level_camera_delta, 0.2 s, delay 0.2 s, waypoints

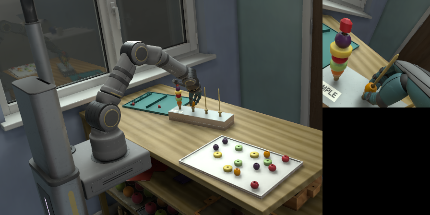R 77 655 1658, -24 95 20, 64 0 77, 15, tips 15 23 104, 20 52 105, 5 50 105. Base. Camera 746, -5 37 93, 99 12 0

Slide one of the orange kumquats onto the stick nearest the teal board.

R500506500500500500486t498514496i500493498m500494497 B500499500
